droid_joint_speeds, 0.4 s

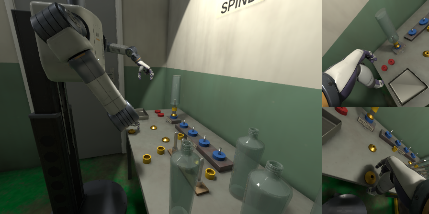R joints 32 0 -106 100 -6 -102 105, 259 116 752, 2 0 -100, 100 0 2, 50, tips 15 2 125, 15 92 126, 6 43 75, -10 40 66, -22 39 60. L joints 78 113 -86 137 69 -48 32, 360 420 1032, 0 0 -100, -100 0 0, 70, tips 15 -4 124, 23 -89 125, 7 -90 125, -10 -40 66, -21 -39 59. Torso joints 750. Base. Camera 304 -748 1166, 15 94 -30, 99 -15 4

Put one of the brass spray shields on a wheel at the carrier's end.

[-0.01, -0.01, -0.03, -0.09, 0.00, 0.08, 0.04, 0.53, 0.000, 0.011, -0.010, 0.000, -0.008, -0.007, 0.000, 0.000, 0.000, 0.000, 0.000, 0.000, 0.000, 0.000, 0.000, 0.00, 0.00, 0.00, -0.01, 0.00, 0.00, 0.00, 0.27, 0.000, 0.000, 0.000, 0.000, 0.000, 0.000, 0.000, 0.000, 0.000, 0.000, 0.000, 0.000, 0.000, 0.000, 0.000, -0.001, 0.000, 0.000, 0.000]
